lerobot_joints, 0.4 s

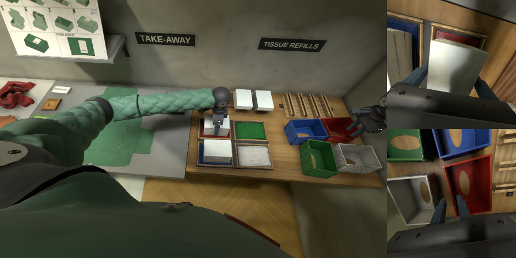R joints 25 48 -22 86 52 -95 81, 763 -571 121, 0 0 -100, 94 34 0, 26. L joints 43 33 -70 105 50 -90 -11, 648 59 65, 1 -1 -100, 97 23 1, 100. Torso joints 931. Base. Camera 130 17 825, 50 16 -85, 30 -95 0
{"right_j1.pos": 25.0, "right_j2.pos": 48.4, "right_j3.pos": -21.9, "right_j4.pos": 86.1, "right_j5.pos": 52.1, "right_j6.pos": -95.0, "right_j7.pos": 81.3, "right_grip.pos": 23, "left_j1.pos": 42.8, "left_j2.pos": 32.8, "left_j3.pos": -70.4, "left_j4.pos": 105.4, "left_j5.pos": 50.1, "left_j6.pos": -90.0, "left_j7.pos": -11.3, "left_grip.pos": 91, "t1.pos": 930.9, "forward.pos": 0.0, "left.pos": 0.0, "turn_left.pos": 0.0}

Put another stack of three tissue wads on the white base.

{"right_j1.pos": 25.0, "right_j2.pos": 48.5, "right_j3.pos": -21.8, "right_j4.pos": 86.2, "right_j5.pos": 52.1, "right_j6.pos": -95.1, "right_j7.pos": 81.3, "right_grip.pos": 23, "left_j1.pos": 45.2, "left_j2.pos": 33.3, "left_j3.pos": -68.5, "left_j4.pos": 109.2, "left_j5.pos": 53.0, "left_j6.pos": -94.5, "left_j7.pos": -5.6, "left_grip.pos": 91, "t1.pos": 929.8, "forward.pos": 0.0, "left.pos": 0.0, "turn_left.pos": 0.0}
